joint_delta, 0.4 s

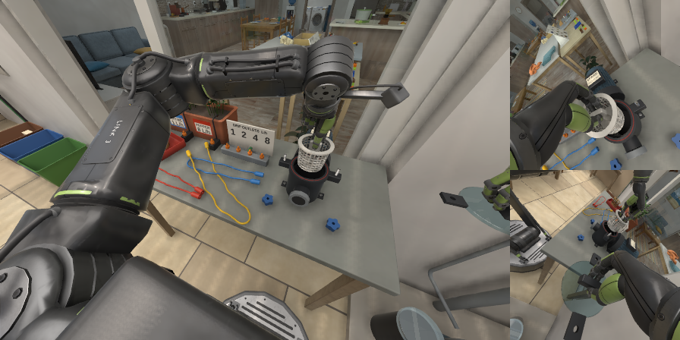R joints 97 62 -76 75 124 -98 -68, 465 -345 195, 0 -1 -100, 0 100 -1, 13, tips 14 30 124, 24 57 125, 6 59 126, -10 43 56, -22 42 51. L joints 107 24 -85 103 72 -90 78, 497 31 207, 0 0 -100, -100 1 0, 7, tips 15 -36 124, 24 -57 125, 6 -59 125, -10 -43 56, -22 -42 51. Torso joints 312. Base. Head 24 46. Camera 96 31 481, 63 28 -72, 41 -91 0

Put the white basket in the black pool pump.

R500500500500500500500487t504517495i498489496m499494498r500500500l501499501 L460507471543434520542493t502484495i497509497m500507497r500500500l500500500 B500500500
